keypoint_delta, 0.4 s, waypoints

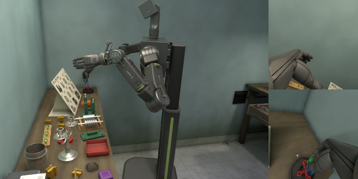R -404 589 1847, 4 97 -23, -72 19 67, 8, tips 12 25 105, 13 53 106, 5 37 57, -8 34 51, -18 34 46. L -253 246 1122, -59 31 74, 78 -1 62, 81, tips 13 10 103, 18 -89 104, 3 -90 105, -11 -90 102, -24 -88 86. Base. Camera 689, 2 33 94, 100 -5 0

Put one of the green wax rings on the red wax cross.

R500505499493501505505498495t501506499i501493498m500500500r500500500l500500500 L500500500 B500500500
